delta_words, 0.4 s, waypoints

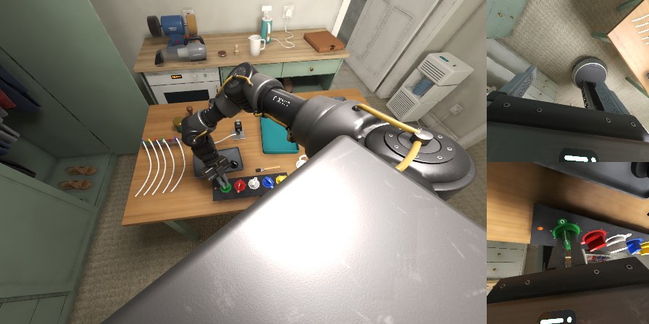R -80 696 329, 34 86 -38, 74 0 67, 11. L -598 337 -35, 0 100 0, 78 0 62, 110. Base. Head -38 57. Camera 746, 0 84 54, 100 0 0

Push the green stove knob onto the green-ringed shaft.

R down 4 tipaway 1 open 19 L away 1 B500500500 E501500
